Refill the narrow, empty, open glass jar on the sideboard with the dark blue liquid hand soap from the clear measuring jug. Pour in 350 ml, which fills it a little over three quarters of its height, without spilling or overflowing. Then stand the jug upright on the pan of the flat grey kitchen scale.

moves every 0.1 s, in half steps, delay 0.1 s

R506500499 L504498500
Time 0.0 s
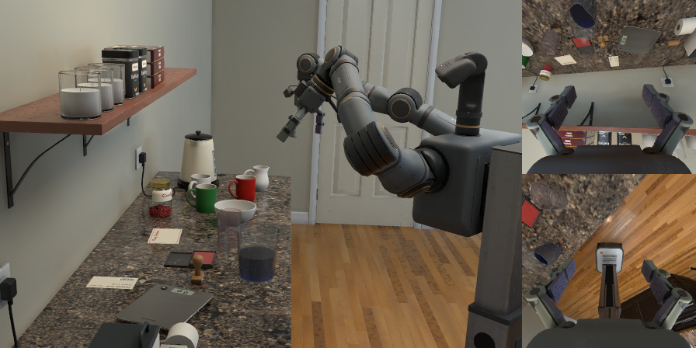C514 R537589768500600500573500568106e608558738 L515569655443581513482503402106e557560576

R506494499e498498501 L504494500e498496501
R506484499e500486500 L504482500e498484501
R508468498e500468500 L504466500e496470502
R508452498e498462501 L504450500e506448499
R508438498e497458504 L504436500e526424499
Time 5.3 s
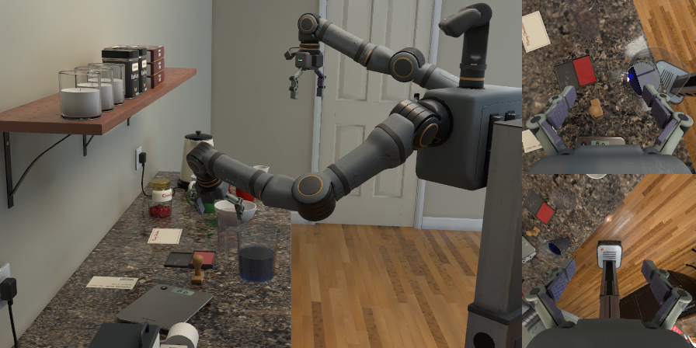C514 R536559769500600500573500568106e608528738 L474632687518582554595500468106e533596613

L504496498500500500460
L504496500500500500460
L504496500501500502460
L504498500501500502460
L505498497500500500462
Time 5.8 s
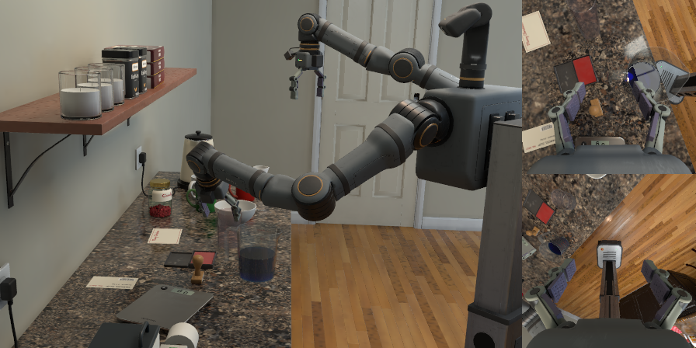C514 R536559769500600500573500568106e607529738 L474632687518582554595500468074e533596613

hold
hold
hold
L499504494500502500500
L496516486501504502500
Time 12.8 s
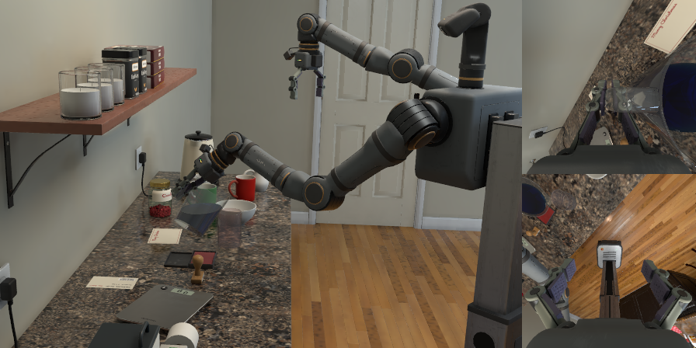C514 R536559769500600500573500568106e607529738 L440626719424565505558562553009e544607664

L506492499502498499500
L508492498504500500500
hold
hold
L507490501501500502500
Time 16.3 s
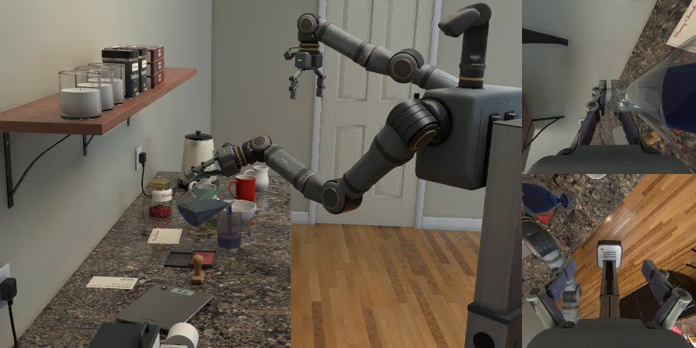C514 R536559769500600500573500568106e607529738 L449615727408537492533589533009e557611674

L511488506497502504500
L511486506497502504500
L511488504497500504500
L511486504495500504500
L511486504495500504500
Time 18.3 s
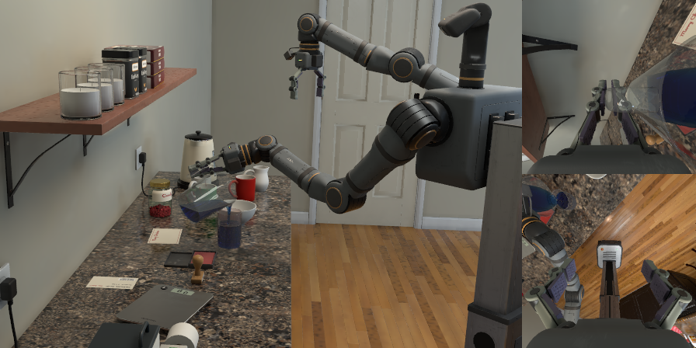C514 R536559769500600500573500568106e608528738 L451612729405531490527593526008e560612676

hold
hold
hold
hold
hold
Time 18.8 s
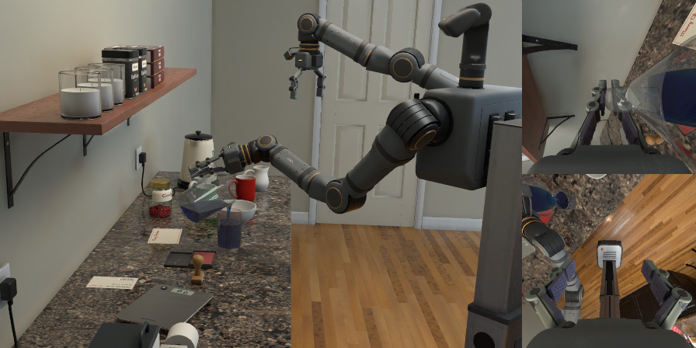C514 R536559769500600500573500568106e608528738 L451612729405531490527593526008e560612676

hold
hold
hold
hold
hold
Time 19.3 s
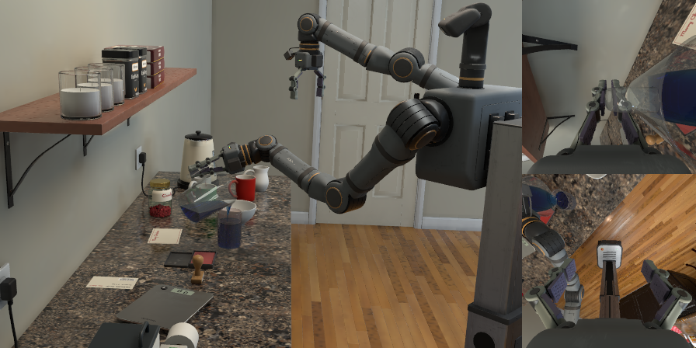C514 R536559769500600500573500568106e608528738 L451612729405531490527593526008e560612676

hold
hold
hold
hold
hold
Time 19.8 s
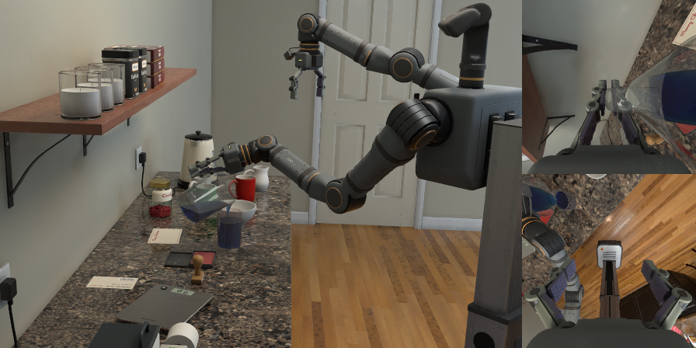C514 R536559769500600500573500568106e608528738 L451612729405531490527593526008e560612676

hold
hold
hold
hold
hold
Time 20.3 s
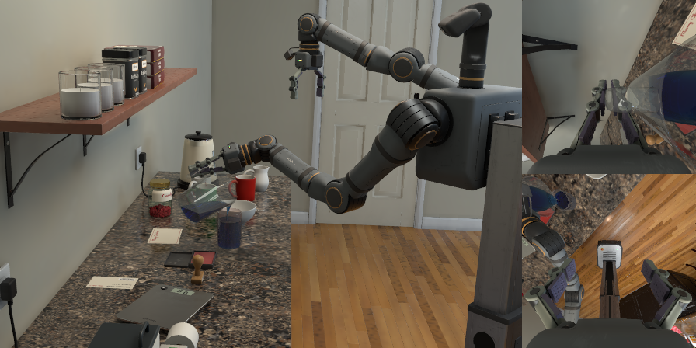C514 R536559769500600500573500568106e608528738 L451612729405531490527593526008e560612676

hold
hold
L504496498
L503498496504500498500
L499502494505500496500
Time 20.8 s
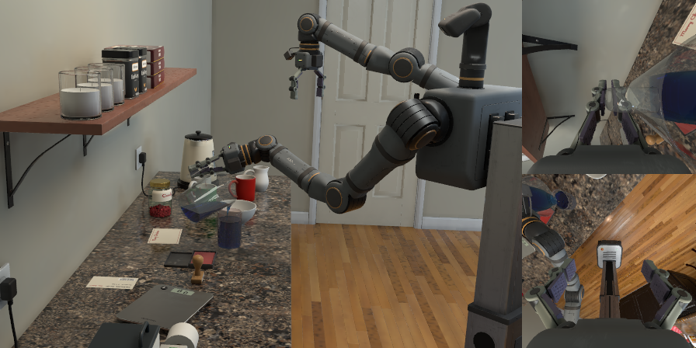C514 R536559769500600500573500568106e607528738 L451612729405531490527593526008e560612676

L492510488509500491500
L488516484514500487500
L484522479517500483500
L483524477519500480500
L480528476520500477500
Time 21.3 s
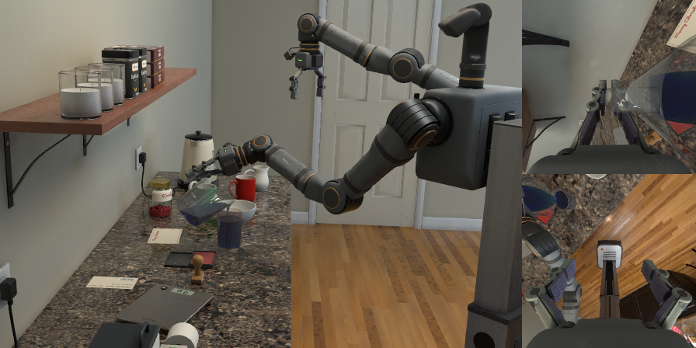C514 R536559769500600500573500568106e607529738 L449615727408538493534588534008e557612673

L480528476521500475500
L483528477522500476500
L484526481520500477500
Re504496498 L488522484517500481500
L490514487515500484500
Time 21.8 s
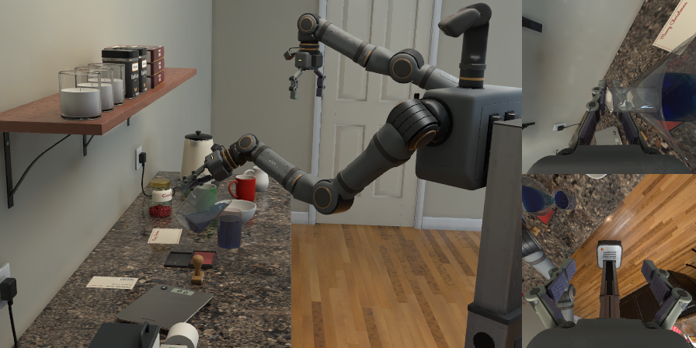C514 R536559769500600500573500568106e607529738 L444623722416554500548574547008e550610667

L495508489512500488500
L498502490507500492500
hold
L503496496501500497500
hold
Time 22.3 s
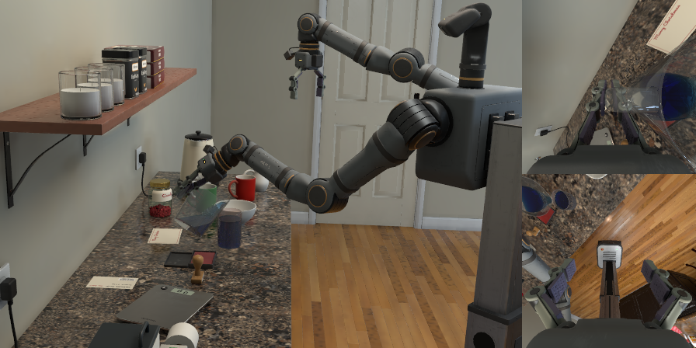C514 R536559769500600500573500568106e607528738 L441626720421561505554566552008e546609664

hold
L504496500502500499500
hold
hold
hold
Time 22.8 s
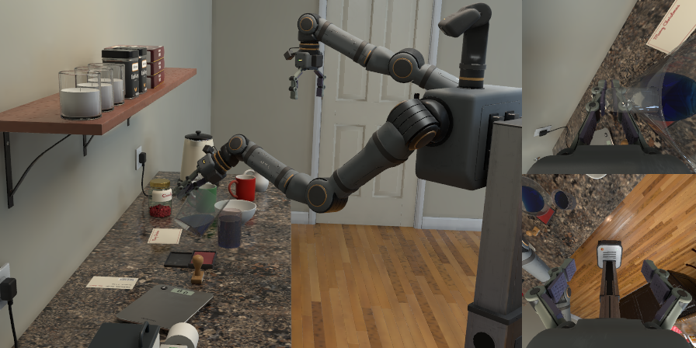C514 R536559769500600500573500568106e607529738 L441626720421562505555565552008e546609664

hold
hold
hold
hold
hold
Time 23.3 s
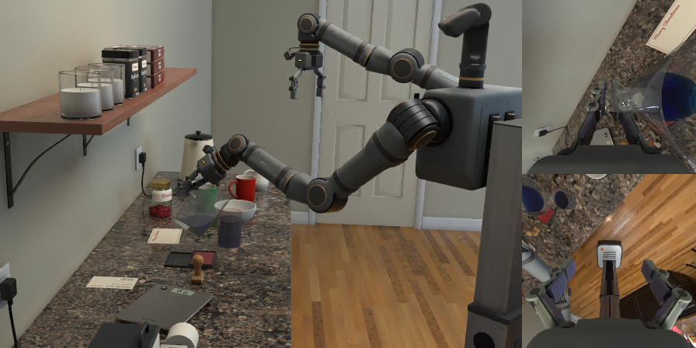C514 R536559769500600500573500568106e607529738 L441626720421562505555565552008e546609664

hold
hold
hold
hold
hold
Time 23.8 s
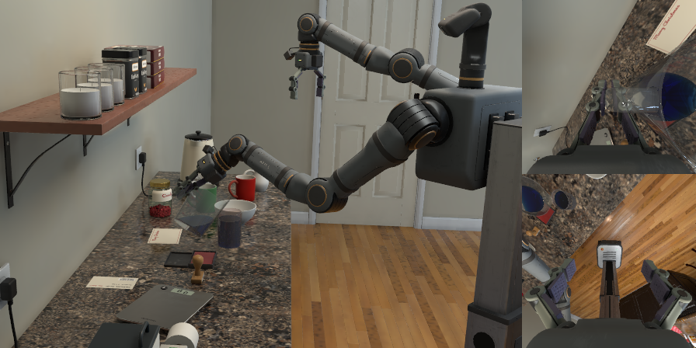C514 R536559769500600500573500568106e607529738 L441626720421562505555565552008e546609664

hold
L507494490504496498500
L508494483505490496500
L508496465507480492500
L511496453511472490500
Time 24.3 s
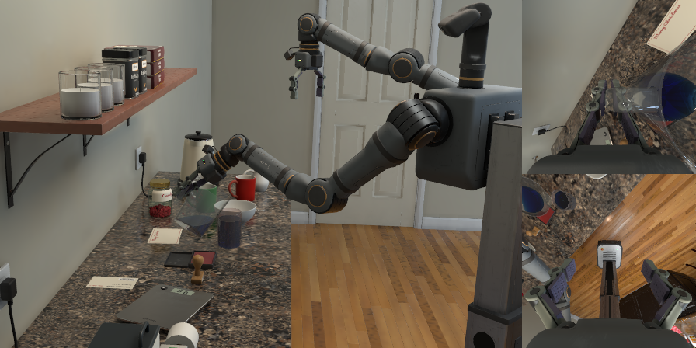C514 R536559769500600500573500568106e607529738 L441626719422562504554564554008e546609663

L511498439513466490500
L513498434515462489500
L510496431515458491500
L511496433517458490500
L511496433518458492500
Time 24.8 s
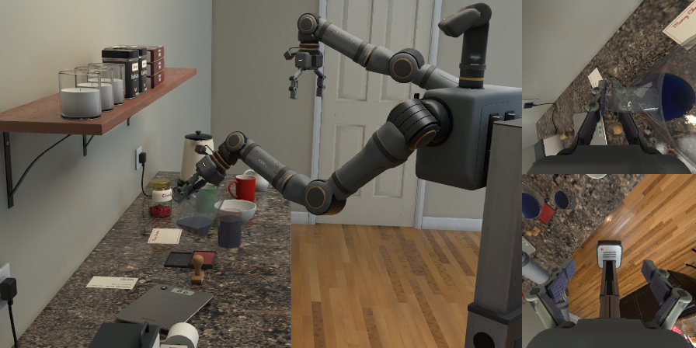C514 R536559769500600500573500568106e607529738 L443626706427568491543555572008e544609660

L511496433518458492500
L508496432519458493500
L506496433519458493500
L504496434520458495500
L504496434521460497500
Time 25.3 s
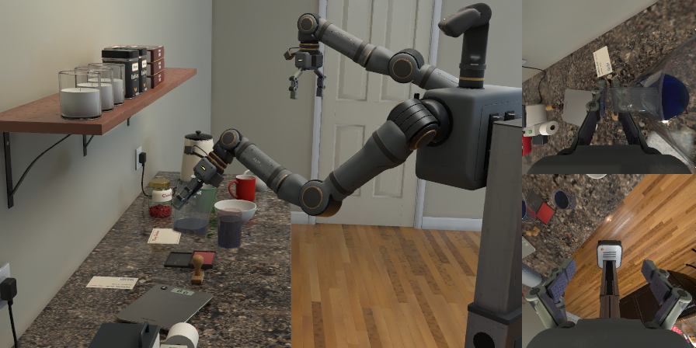C514 R536559769500600500573500568106e607529738 L444626692436574479519542589008e541608654

L504496432522460499500
L503496430522460499500
Re504496498 L502498428522458501500
L503502426521458501500
L506504422520458504500
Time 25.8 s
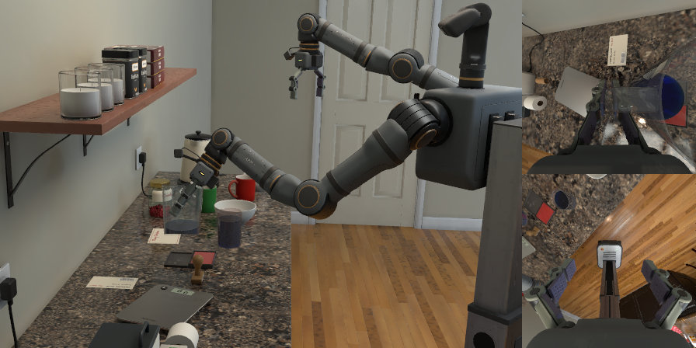C514 R536559769500600500573500568106e607529738 L444627677445579473491527596008e537607644

L507506420520460504500
L509512416518458505500
L512514413518458505500
L518518410516458506500
L523522408514458507500
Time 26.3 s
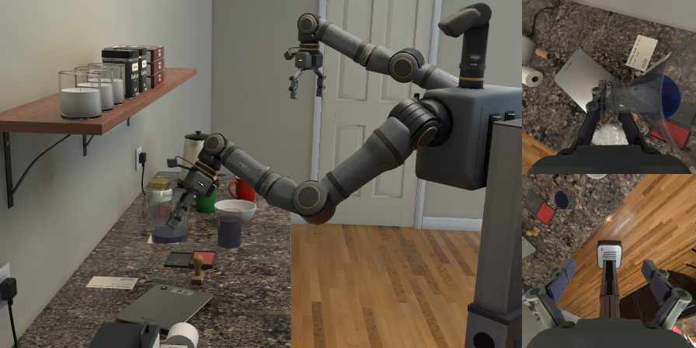C514 R536559769500600500573500568106e607529738 L444630659452581467460513591008e535605630

L530526404512456507500
L536530402512456507500
L539532400511456508500
Re503496496 L544536400510456507500
L550538399508454507500
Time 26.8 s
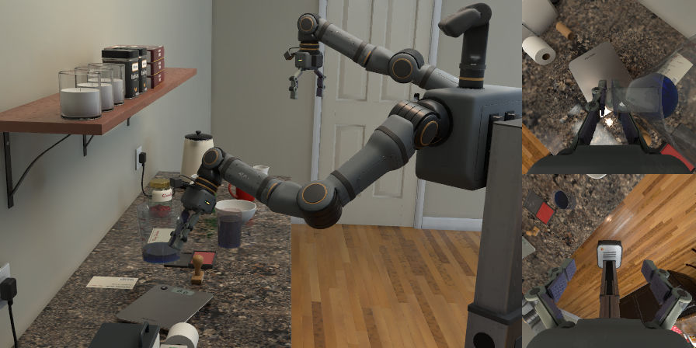C514 R536559769500600500573500568106e607529738 L450637638459582460433503574008e537599610

L554540402508456507500
L554538413505460506500
L548534424504464505500
L543530440504470503500
L534524455502478504500
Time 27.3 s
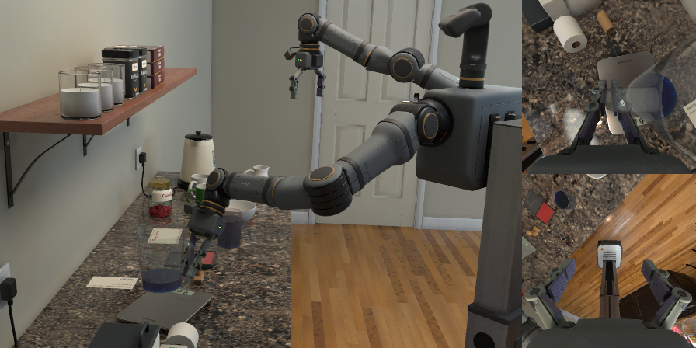C514 R536559768500600500573500568106e608529738 L460646618469582451413497549008e539586593

L525524473502486504500
L516526486
L508526494
L504522500
L503516501
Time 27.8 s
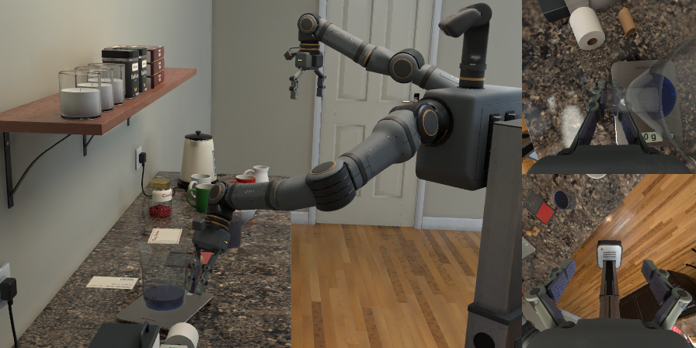C514 R536559769500600500573500568106e607529738 L464654611474582449408496539008e540584591

L503510501
hold
hold
L504502500
hold
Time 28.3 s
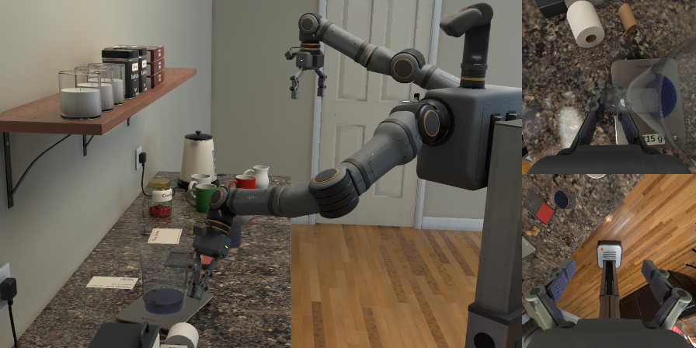C514 R537559768500600500573500568106e607529738 L464656611473582449408494539008e541588592

hold
L504504498500500500528
Re503494496
hold
hold
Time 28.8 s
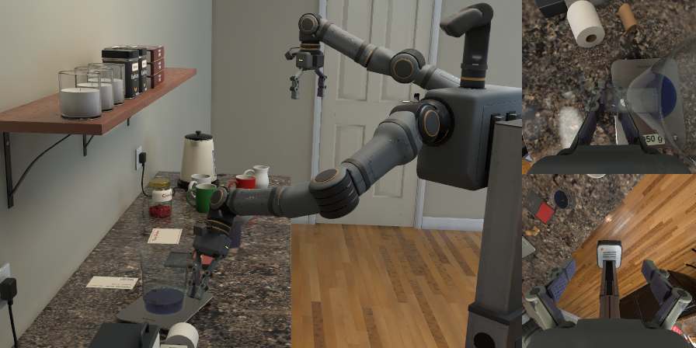C514 R537559768500600500573500568106e607529738 L464656612473582449408494539009e541588592

hold
hold
L506494499
L510490502
L511482506
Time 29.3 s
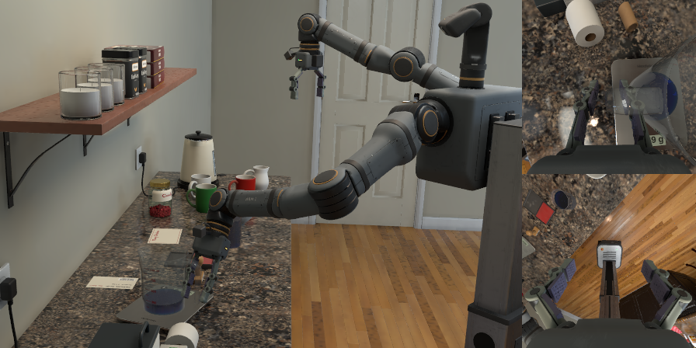C514 R536559768500600500573500568106e608528738 L464657612473582449408494539036e542588592

L516468515
L517454523
L522440534
L525430539
L528424542
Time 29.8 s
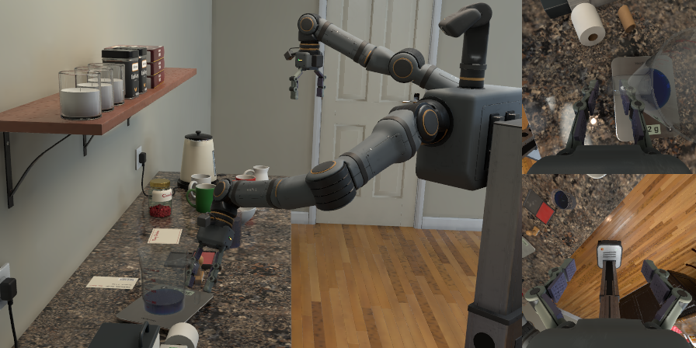C514 R536559768500600500573500568106e607529738 L467650616473582449408494540036e539582590

L528422542
L524436533
L517452523
L511474510
hold
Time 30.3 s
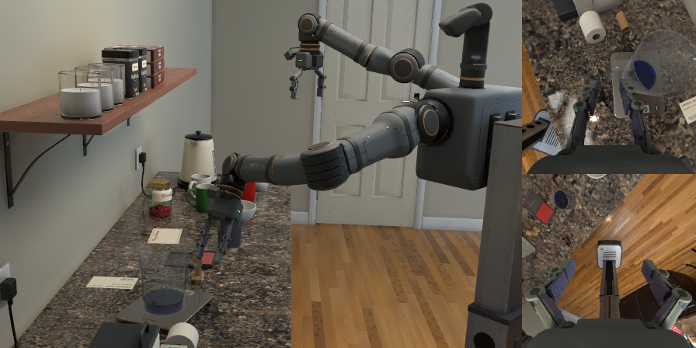C514 R536559769500600500573500568106e607529738 L471636624473582449408494540036e536572590

hold
hold
hold
hold
hold
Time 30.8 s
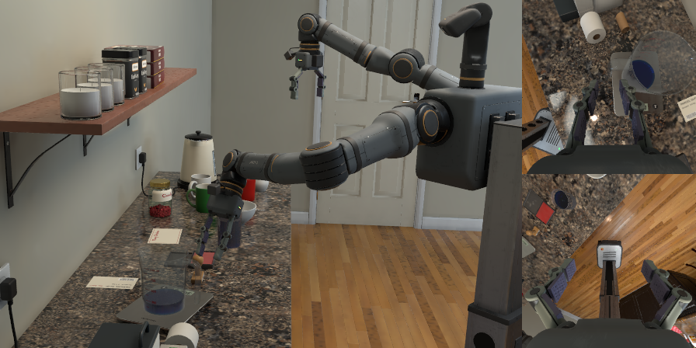C514 R536559768500600500573500568106e607529738 L471635625473582449408495539036e536572590

L507494497
hold
L506496495
hold
hold
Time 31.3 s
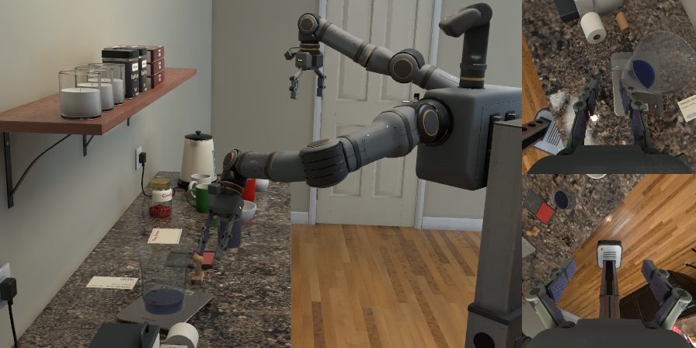C514 R536559769500600500573500568106e607529738 L472635625473582449408495539036e535571590

hold
L507492506501502502513
L508486518503506505540
L509478538504510509540
Re503494496 L510470555505514511540
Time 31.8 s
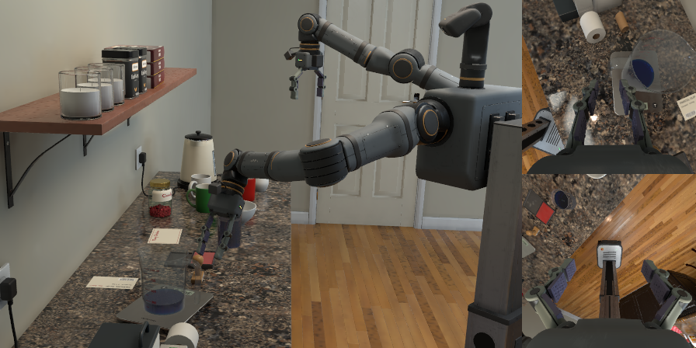C514 R536559768500600500573500568106e607529738 L472634626472582450409493540038e535570590

L513466569506516513540
L512464574505518515540
L512466574505518515533
L511468570504516514500
L508474556505514511500
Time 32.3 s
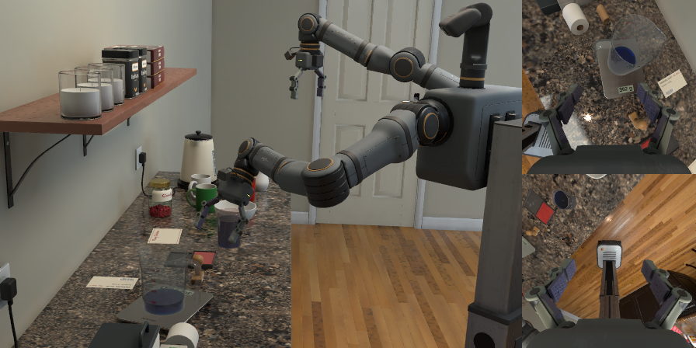C514 R536559768500600500573500568106e608528738 L473628641459580457415483551100e537584594

L507480539504510509500
L507488519
hold
L504496500
hold
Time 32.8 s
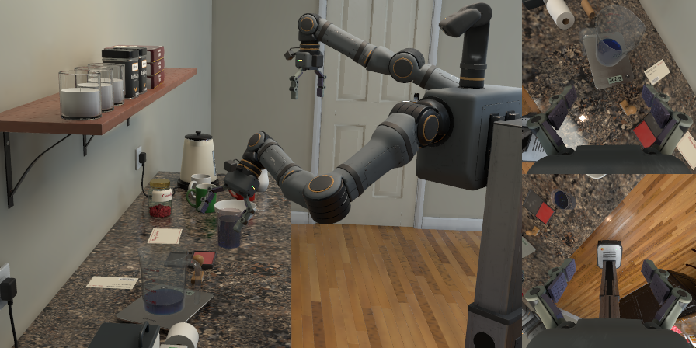C514 R536559769500600500573500568106e607529738 L474625649451579462420477556106e539593599

hold
hold
hold
hold
hold
